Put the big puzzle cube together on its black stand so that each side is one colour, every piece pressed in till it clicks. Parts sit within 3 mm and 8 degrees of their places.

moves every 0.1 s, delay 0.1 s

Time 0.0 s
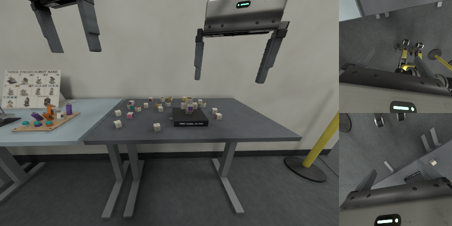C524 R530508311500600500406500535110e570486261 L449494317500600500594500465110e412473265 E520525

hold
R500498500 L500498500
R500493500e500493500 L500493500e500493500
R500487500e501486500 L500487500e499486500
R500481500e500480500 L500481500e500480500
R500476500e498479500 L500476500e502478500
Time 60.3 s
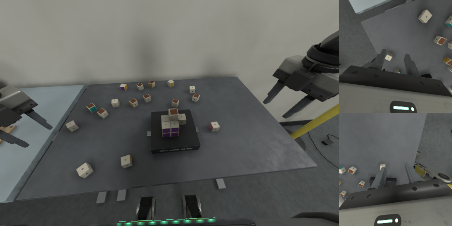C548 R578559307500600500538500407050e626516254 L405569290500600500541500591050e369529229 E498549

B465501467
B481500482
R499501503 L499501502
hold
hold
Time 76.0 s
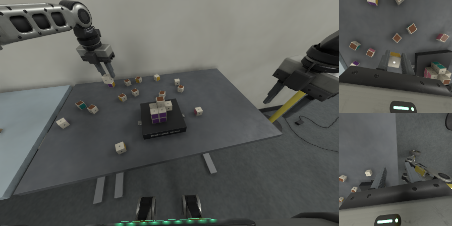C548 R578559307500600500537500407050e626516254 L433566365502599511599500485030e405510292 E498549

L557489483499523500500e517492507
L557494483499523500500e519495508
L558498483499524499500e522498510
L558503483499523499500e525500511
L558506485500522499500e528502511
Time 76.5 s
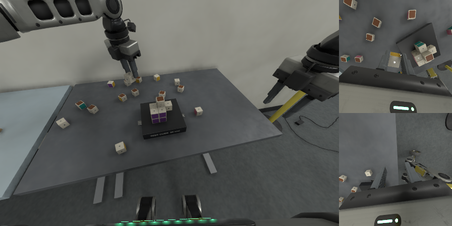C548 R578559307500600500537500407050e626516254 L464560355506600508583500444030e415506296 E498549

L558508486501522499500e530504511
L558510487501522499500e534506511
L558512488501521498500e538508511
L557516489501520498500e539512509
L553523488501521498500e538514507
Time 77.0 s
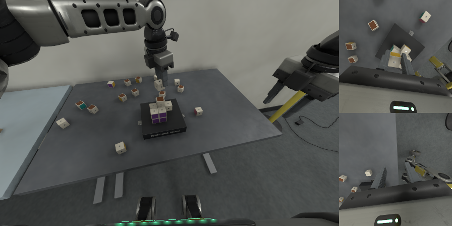C548 R578559307500600500537500407050e626516254 L493564348509599506556499417030e433509302 E498549

L544529486501520499500
L520532487501516499500
L498532490501512499500
L491525495
L496516498
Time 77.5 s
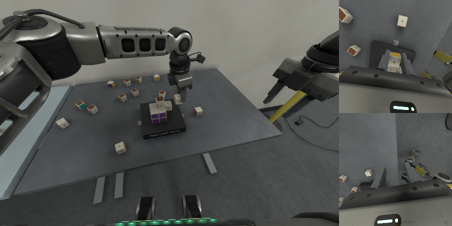C548 R578559307500600500537500407050e626516254 L512580341513599503523500403030e443518304 E498549

L500508499500500500500
hold
hold
hold
L499513500
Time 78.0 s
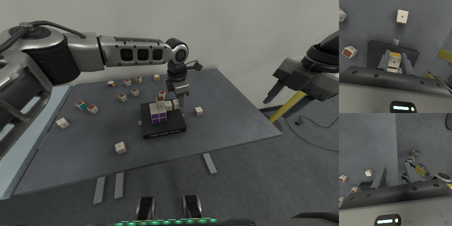C548 R578559307500600500537500407050e626516254 L511585340514599503521500402030e441520304 E498549

L498525500500500499500
L497523499e496509500
L496513499
L491506498
L486503497
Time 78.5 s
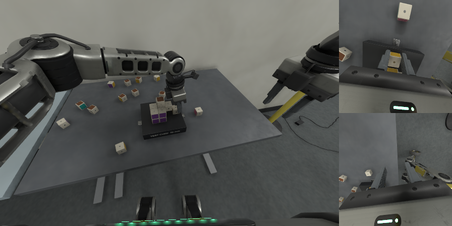C548 R578559307500600500537500407050e626516254 L510594340515599503521500402030e440524305 E498549

L486500498
L490500498500500500515
L495500499500500500509
hold
hold
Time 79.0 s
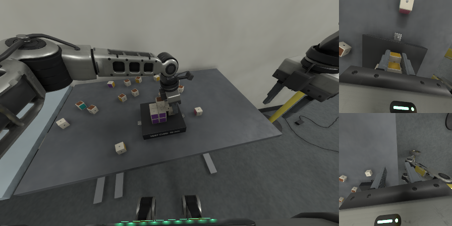C548 R578559307500600500537500407050e626516254 L505594339515599503521500402030e435524304 E498549

hold
hold
L501500500500500501500
L508500502499500507500
L514500503498500513500
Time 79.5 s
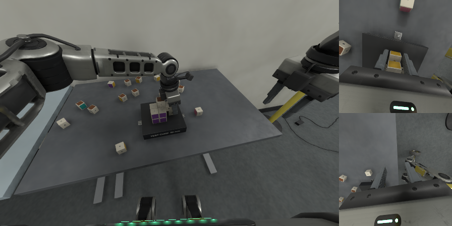C548 R578559307500600500537500407050e626516254 L505594339513599502521500402039e435524304 E498549

L511500502497500516500
L504500501497500515469
L500500500498500509500
hold
hold
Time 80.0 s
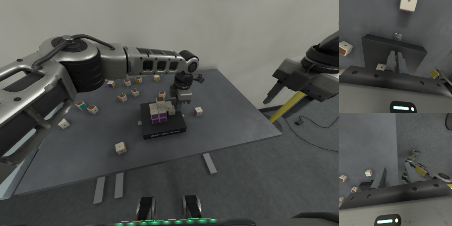C548 R578559307500600500537500407050e626516254 L509594340491600498521500402007e454524304 E498549

L499500500
L493500499
L488500498
L488499497e488493501
L491500498
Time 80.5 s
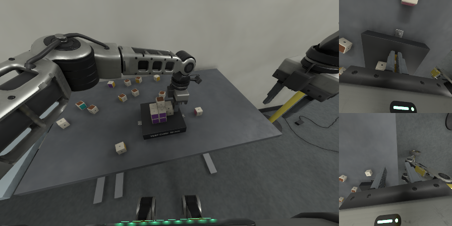C548 R578559307500600500537500407050e626516254 L505594339490600498521500402007e451524304 E498549

L493500499
L494500499
L494500499
hold
hold
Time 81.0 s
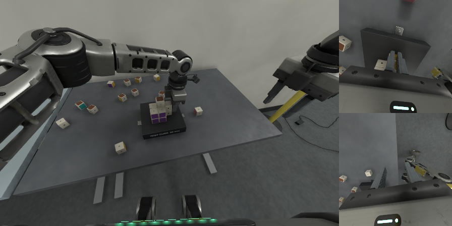C548 R578559307500600500537500407050e626516254 L504594339492600498521500402007e447521304 E498549

L502501502
L510498503
L518481502499504501500
L518463500499510500540
L499454492499516499540
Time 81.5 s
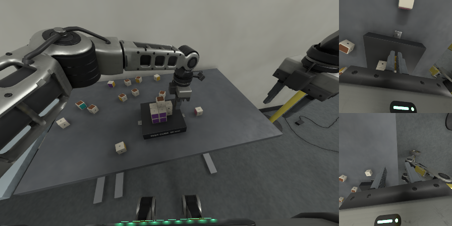C548 R578559307500600500537500407050e626516254 L509588339491600498517499401007e453521304 E498549

L477455482499520498540e463468498
L459463476499522498510
L450472472498523498500
L447481469498525498500
L445488467498527498500e437494481
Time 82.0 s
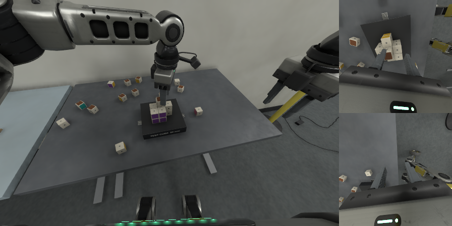C548 R578559307500600500537500407050e626516254 L492568328494600499478498403050e433508302 E498549

L445496465498528498500e439499476
L446504464498529498500e440505471
L448515464498529498500
L451525466499528498500
L456536469499526498500
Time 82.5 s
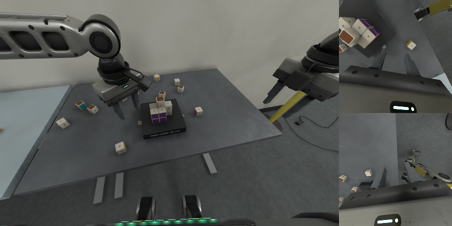C548 R578559307500600500537500407050e626516254 L464570310498600500431499427050e400509288 E498549

L464544474499524499500
L476545482500518499500
L487541490500512500500e490516490
L495530496500507500500
L499519499
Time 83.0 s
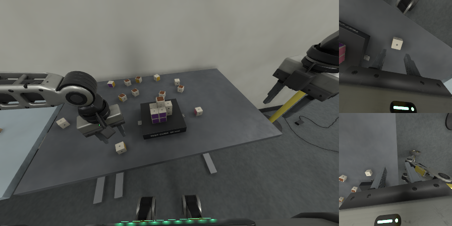C548 R578559307500600500537500407050e626516254 L450592300500600500411500455050e384522274 E498549

L500509500
hold
hold
L500511500
L500520500
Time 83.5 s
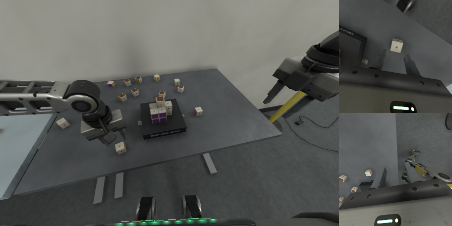C548 R578559307500600500537500407050e626516254 L450596300500600501410500456050e384524275 E498549

L500517500
L500508501500500500470
L500503500
hold
hold
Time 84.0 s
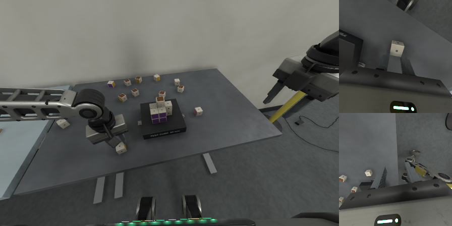C548 R578559307500600500537500407050e626516254 L450602300500600500410500456030e385527276 E498549

L500498500
L500487500498500498500
L500473501496500495500
L502458502493500491500
L504448504490501487500
L506444507488502483500e494486489
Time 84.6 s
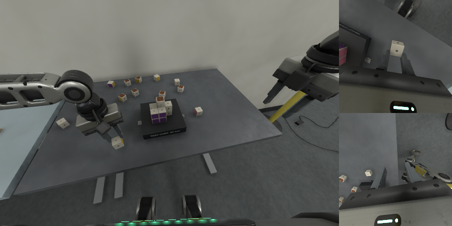C548 R578559307500600500537500407050e626516254 L450588301510599493411506456030e382523272 E498549

L508445509486502480500e498489495
L512449512485501479500e503493503
L515454515484501478500
L518462519483502476500
L519472521483502475500
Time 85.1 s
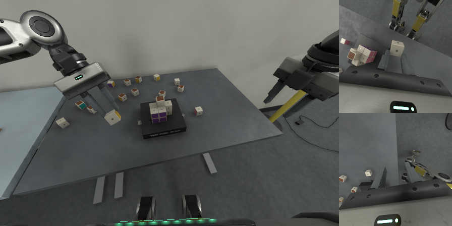C548 R578558307500600500537500407050e626516254 L456560307545583467416527454030e382518271 E498549

L520485522484501476500
L519494521486501478500
L515499516489501483500
L511501511492500488500e512510513
L506501506496500494500
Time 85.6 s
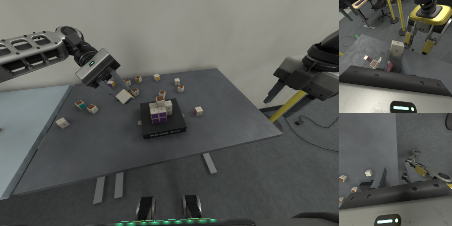C548 R578558307500600500537500407050e626516254 L465554317570549448429545447030e391526282 E498549

L502501502499500498500
hold
L500500499
hold
L501500501501500501500
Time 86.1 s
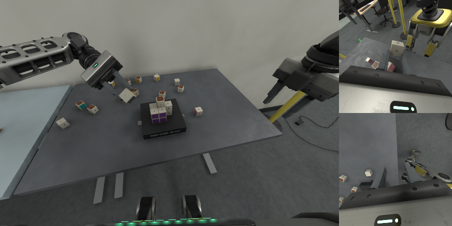C548 R578559307500600500537500407050e626516254 L466554318572545447430547445030e392528284 E498549

L507500510505500505500
L516500519510501511500
L525501530515502516500
L531502538519503520500
L533506543520503522500e552470527
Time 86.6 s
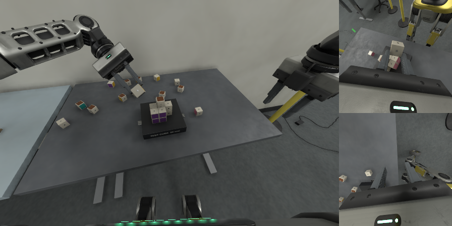C548 R578559307500600500537500407050e626516254 L474555328560566455421542455030e400523290 E498549

L534510545521503523500
L533516547520504523500
L532523546520504522500
L528533540519504522500
L523540530518504521500
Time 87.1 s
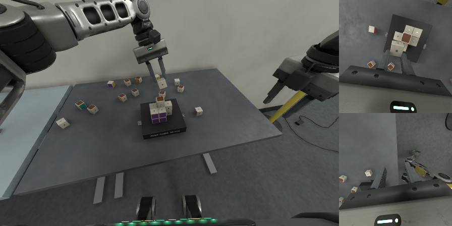C548 R578559307500600500537500407050e626516254 L490562350527594479406521471030e434513303 E498549

L513541510514503517500e525505500
L502537492510502512500e498499500
L497528489506501506500
L498518495
L500510499
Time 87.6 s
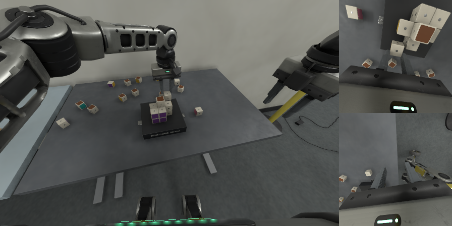C548 R578559307500600500537500407050e626516254 L496581354500600501402500478030e445515304 E498549

hold
hold
hold
L498513498
L497526496
L497524497
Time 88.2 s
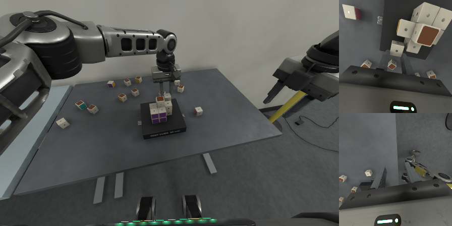C548 R578559307500600500537500407050e626516254 L496583354500600500402500478030e445517304 E498549

L498513498
hold
L500501499500500500514
L500501499500500500509
hold
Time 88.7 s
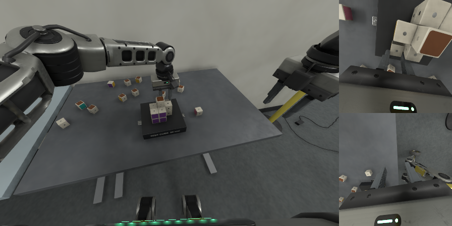C548 R578559307500600500537500407050e626516254 L495592353500600500402500478032e443521304 E498549

L500500500
L500500502499500500500
L499502509497500500500
L499504515495500499500
L499505511494500499500
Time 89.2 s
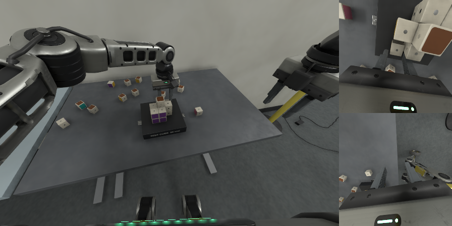C548 R578559307500600500537500407050e626516254 L495593354500600498402500478039e445522305 E498549

L500505503494500499469
L500502500496500499500
hold
L500500500
L501501499
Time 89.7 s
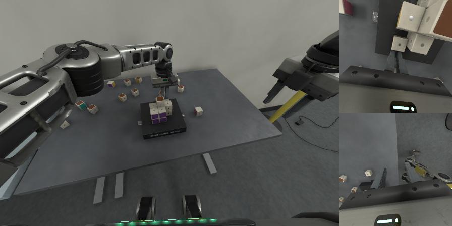C548 R578559307500600500537500407050e626516254 L494594357502599490402500478007e452527304 E498549

L502500493
L503500486e487491501
L502499486e487490501
L500500490
L498501493
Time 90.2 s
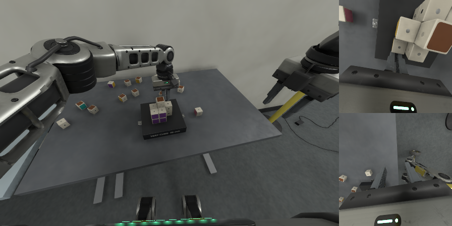C548 R578559307500600500537500407050e626516254 L495594352502600490402500478007e448525305 E498549

L497500493
L498500493
hold
hold
hold
